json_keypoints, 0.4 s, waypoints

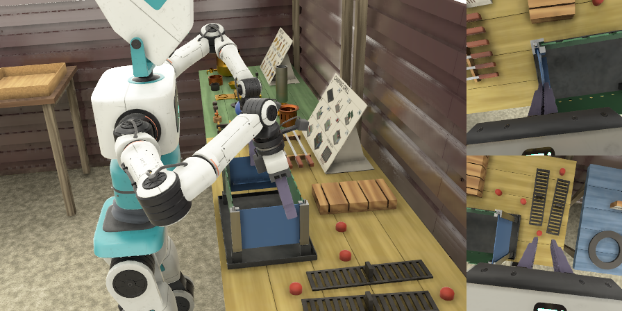R 404 -339 272, 24 1 -97, 1 -100 0, 34. L 373 174 156, 0 0 -100, 1 -100 0, 3. Base. Camera 223 -1393 920, 5 90 -43, 100 -8 -6
{"right": {"points": [375.5, -339.6, 388.7, 403.8, -312.0, 272.2, 404.5, -365.8, 272.1]}, "left": {"points": [372.8, 173.7, 276.2, 373.5, 162.6, 156.2, 373.2, 185.3, 156.2]}, "base": [0.0, 0.0, 0.000]}

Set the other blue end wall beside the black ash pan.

{"right": {"points": [375.4, -339.7, 389.0, 403.7, -312.0, 272.5, 404.4, -365.9, 272.4]}, "left": {"points": [371.8, 173.3, 276.2, 372.6, 152.8, 156.1, 372.1, 194.5, 156.2]}}
